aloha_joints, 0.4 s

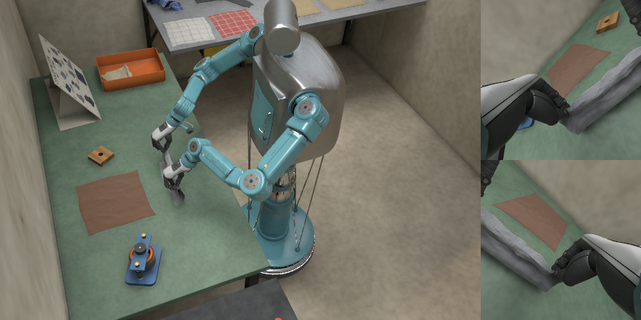R joints 47 26 -63 99 18 -79 61, 511 -108 99, 0 -1 -100, 100 0 0, 0, tips 13 37 124, 21 47 125, 4 49 125. L joints 59 28 -79 98 23 -76 73, 508 96 98, 0 1 -100, -100 -1 0, 0, tips 14 -39 124, 22 -50 125, 4 -49 125. Torso joints 393. Base. Camera 679 1272 1512, -24 -64 -73, -95 32 3
[1.027, 0.489, -1.378, 1.719, 0.408, -1.326, 1.279, 0.00, 0.014, -0.039, 0.124, 0.022, -0.050, 0.125, 0.004, -0.049, 0.125, 0.826, 0.462, -1.102, 1.728, 0.310, -1.371, 1.062, 0.00, 0.013, 0.037, 0.124, 0.021, 0.047, 0.125, 0.004, 0.049, 0.125, 0.393, 0.000, 0.000, 0.000]

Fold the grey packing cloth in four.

[0.970, 0.517, -1.434, 1.790, 0.330, -1.333, 1.362, 0.00, 0.023, -0.086, 0.092, 0.016, -0.015, 0.103, 0.006, -0.032, 0.114, 0.742, 0.494, -1.129, 1.803, 0.234, -1.371, 1.120, 0.00, 0.022, 0.085, 0.093, 0.017, 0.016, 0.104, 0.005, 0.032, 0.114, 0.392, 0.000, 0.000, 0.000]
